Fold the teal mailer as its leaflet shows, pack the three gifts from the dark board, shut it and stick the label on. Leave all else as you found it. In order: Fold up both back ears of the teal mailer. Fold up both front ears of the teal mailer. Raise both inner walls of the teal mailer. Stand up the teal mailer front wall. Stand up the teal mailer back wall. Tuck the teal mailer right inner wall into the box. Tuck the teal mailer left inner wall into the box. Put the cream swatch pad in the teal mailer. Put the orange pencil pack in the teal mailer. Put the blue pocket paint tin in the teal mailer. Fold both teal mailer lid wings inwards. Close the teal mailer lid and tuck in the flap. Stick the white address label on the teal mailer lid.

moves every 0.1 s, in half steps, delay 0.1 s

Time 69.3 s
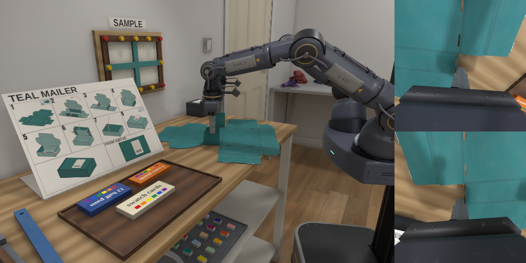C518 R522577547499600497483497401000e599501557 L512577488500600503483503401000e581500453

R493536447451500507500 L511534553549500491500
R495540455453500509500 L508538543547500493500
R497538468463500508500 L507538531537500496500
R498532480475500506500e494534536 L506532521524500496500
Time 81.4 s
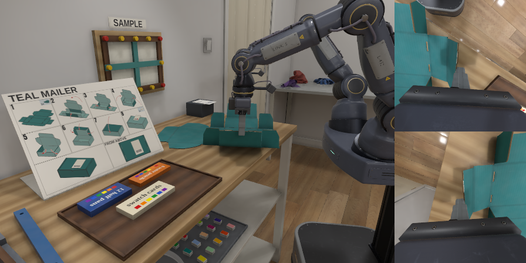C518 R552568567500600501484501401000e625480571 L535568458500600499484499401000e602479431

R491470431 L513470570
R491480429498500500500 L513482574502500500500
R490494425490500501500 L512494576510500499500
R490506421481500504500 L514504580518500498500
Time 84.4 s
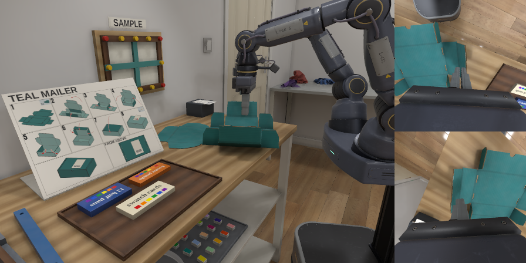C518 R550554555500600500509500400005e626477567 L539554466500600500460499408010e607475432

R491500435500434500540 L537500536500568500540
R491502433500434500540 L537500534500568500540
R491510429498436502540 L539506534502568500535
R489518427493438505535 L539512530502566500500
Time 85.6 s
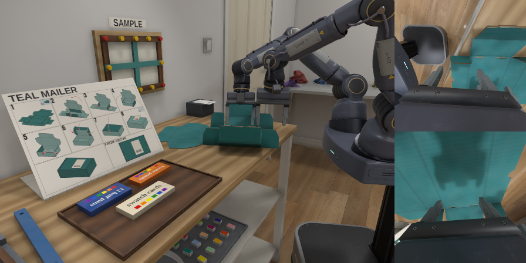C518 R541577504495595468598499482091e606493564 L566569480503600509404500528081e612473425

L504498500
hold
hold
hold
R498526484
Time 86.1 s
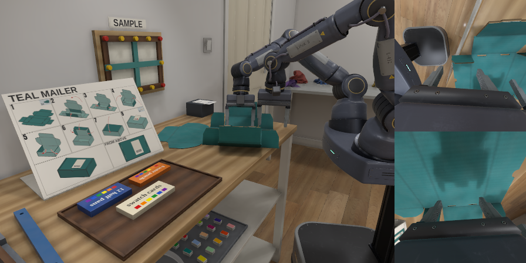C518 R540577503495594466599499483091e605496565 L567569480503599510405500530081e612473424

R495552467500502502500 L502504500
R495556467 L498526496
R498544480 L497548494500502500500e470518499
R501536492500502500500 L495560491
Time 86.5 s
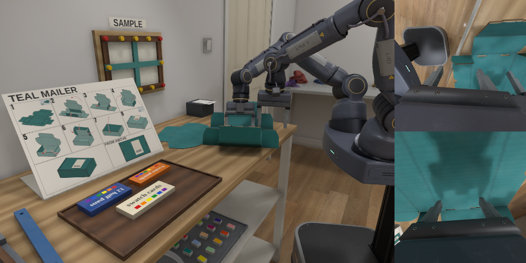C518 R539586498494594466598500482091e601499561 L566571480503599510405500530081e611474424

R502528498 L493556493500502502500
R502520500 L488534497
L484510500
L482488502
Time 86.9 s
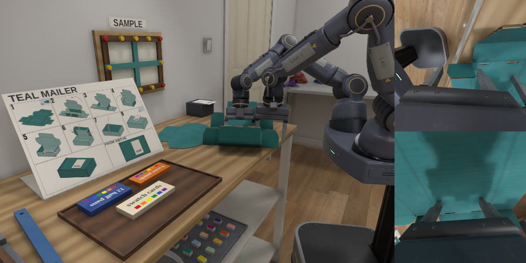C518 R539589497494594466598500482091e599501561 L565582479503599510405500532081e604478425

L481472504500500500500
L477466506
L471464505
L461466506500498500500
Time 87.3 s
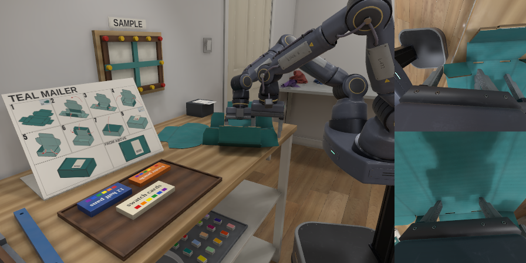C518 R539589497494594466598500482091e599502561 L561578480503599510405500532082e604478425

L455472507500496500500
L449480507500494502500
L447486505500490502500
L445494504502486502500
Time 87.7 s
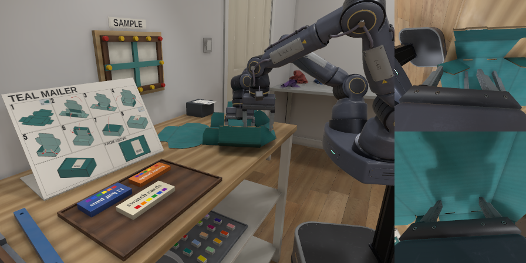C518 R539589497494594466598500482091e599502561 L552572481504599510404501529082e601480427

L445502504502486502500
L449510505500488504500
L455514505500490504500
L467518505
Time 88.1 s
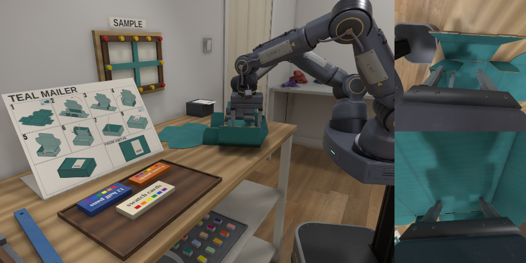C518 R539589497494594466598500482091e599502561 L542571482503599510402501521082e596484430

L478520504
L488516501
hold
hold
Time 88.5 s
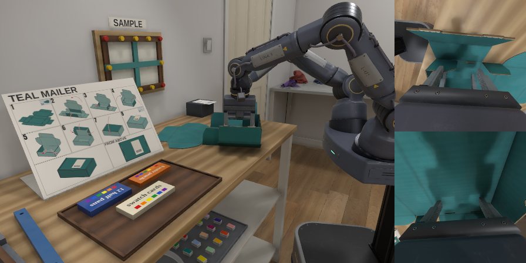C518 R539589497494594466598500482091e599501561 L536574483502599510402500518081e592487432

R504520500502500500500
hold
R504514500
R505478509
R506434517
R506400521
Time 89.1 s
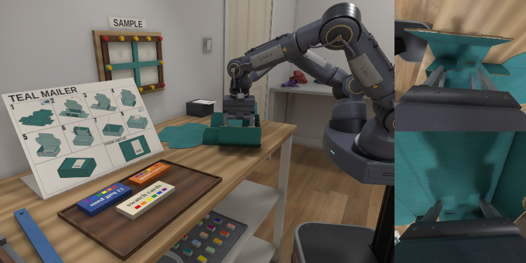C518 R539588498494594467598500482091e600501561 L536574483502599511402501518081e592487432

R512400519
R533430507
R555460498
R564494488
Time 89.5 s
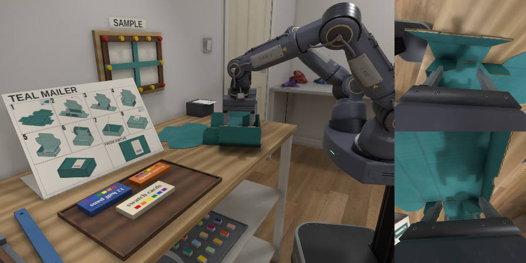C518 R542570501493594467598500482091e608491564 L536574483502599510402500518081e592487432

R556518486
R532546483
R506562482
R488568483
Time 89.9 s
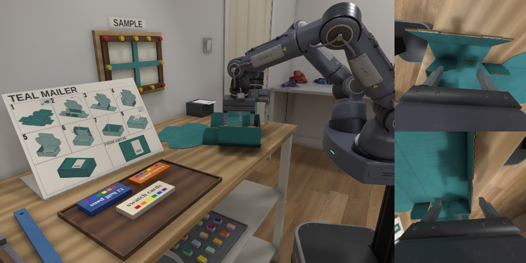C518 R553573499493594467598500482091e612487565 L536574483502599510402500518081e592487432

R481560486
R485550492
R490542497
R494532499
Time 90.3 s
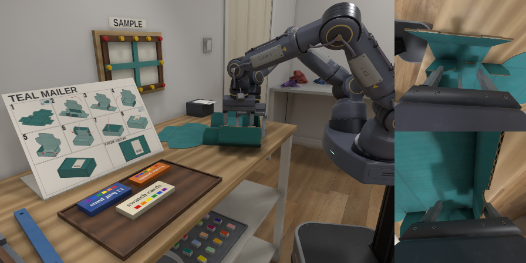C518 R550586496494594467598500482091e605494562 L536574483502599510402500518081e592487432

R498528500 L502504500
R500520500 L496486502
L479468506500496502500
L444470516500490500500
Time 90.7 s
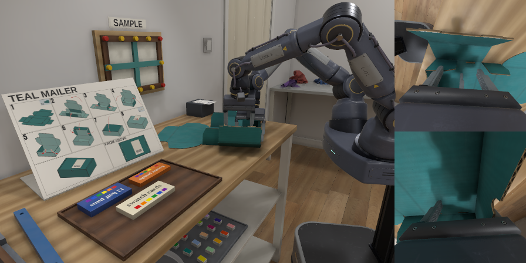C518 R549589495492594467598502481090e604495561 L536573483502599510402500518081e592487432

L409486525500486500500
L392498531500484500500
L394500529500484502500
L434500517500490502500
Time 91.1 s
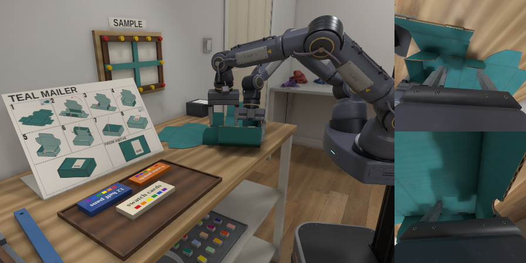C518 R549590495491594467598503481091e604495561 L519569488501599510400500509081e583496441

L477500506
L498498500
hold
hold
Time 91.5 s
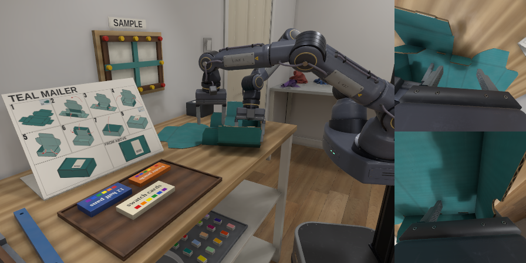C518 R548590495491594467598503481090e604495561 L510569490500599510400500505081e579502447

hold
hold
L500498500
L498498500
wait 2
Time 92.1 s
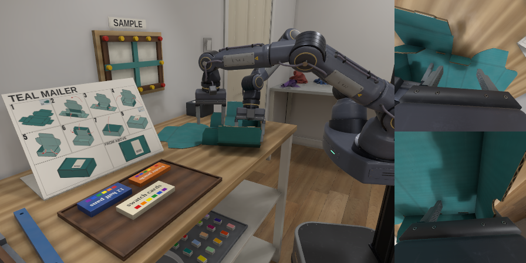C518 R548590495491594467598503481090e604495561 L510569490500599510400500505081e579503447

hold
L504526498500498500500
L504550496
L505562494
L505556494
